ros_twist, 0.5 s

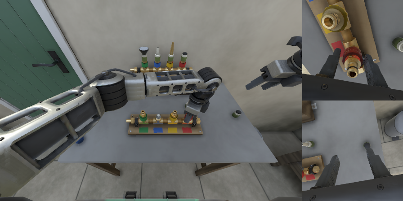R 427 -415 223, 34 0 -94, 0 -100 0, 54. L 380 -175 82, 0 0 -100, 84 -55 0, 46. Base. Head 0 49. Camera 118 0 495, 66 0 -75, 0 -100 0

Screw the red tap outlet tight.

right_twist: {linear: {x: 0.000, y: 0.000, z: 0.000}, angular: {x: 0.00, y: 0.00, z: 0.00}}
right_gripper: {position: 0.054}
left_twist: {linear: {x: 0.000, y: 0.000, z: 0.000}, angular: {x: 0.00, y: 0.00, z: -0.11}}
left_gripper: {position: 0.000}
cmd_vel: {linear: {x: 0.000, y: 0.000}, angular: {z: 0.000}}
head: {pan: 0.00, tilt: 0.00}
